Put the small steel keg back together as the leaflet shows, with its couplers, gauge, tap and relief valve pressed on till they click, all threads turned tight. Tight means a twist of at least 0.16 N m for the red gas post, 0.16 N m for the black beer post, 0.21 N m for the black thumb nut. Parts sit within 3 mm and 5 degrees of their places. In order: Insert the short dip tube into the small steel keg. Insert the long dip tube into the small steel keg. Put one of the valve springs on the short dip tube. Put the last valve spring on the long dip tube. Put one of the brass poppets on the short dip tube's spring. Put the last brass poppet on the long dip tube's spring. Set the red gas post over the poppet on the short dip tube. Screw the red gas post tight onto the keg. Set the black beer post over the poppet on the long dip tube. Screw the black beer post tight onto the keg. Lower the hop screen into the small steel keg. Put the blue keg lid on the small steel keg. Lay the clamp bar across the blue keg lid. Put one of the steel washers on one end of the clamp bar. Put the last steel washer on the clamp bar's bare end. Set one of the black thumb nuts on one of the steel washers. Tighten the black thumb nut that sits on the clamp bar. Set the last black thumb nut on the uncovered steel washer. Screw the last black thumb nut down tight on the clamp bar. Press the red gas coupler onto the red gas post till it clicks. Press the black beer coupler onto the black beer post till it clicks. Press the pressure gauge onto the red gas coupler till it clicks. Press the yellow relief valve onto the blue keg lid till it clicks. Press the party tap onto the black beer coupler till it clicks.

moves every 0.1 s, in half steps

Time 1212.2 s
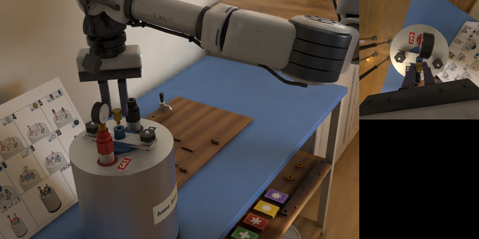C530 R465611449500600500400500495019e546567411

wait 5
R500504500
R502508500502500500500
R502512500
R500512500
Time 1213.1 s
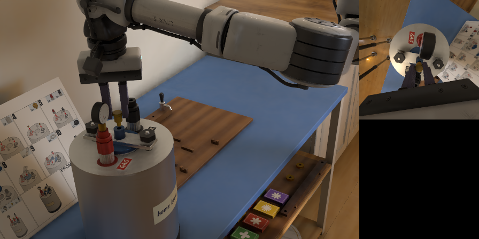C530 R465613449500600501400500495019e547568411

R500512500
R500512500
R502512500
R502514500
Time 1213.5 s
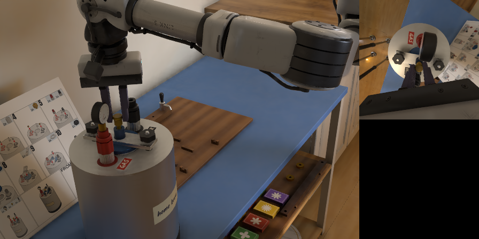C530 R465614449499600501400499495019e547569410

R500518500
R502520500
R502522500
R502526500
